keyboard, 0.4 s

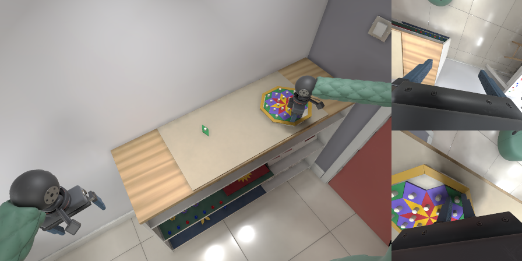R 401 950 721, 0 100 0, -33 -1 -94, 23. L -375 666 186, 0 100 0, -83 0 -55, 110. Base. Camera 990, -6 82 57, 100 8 0

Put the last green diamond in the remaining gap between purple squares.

R> a8 r23 s1
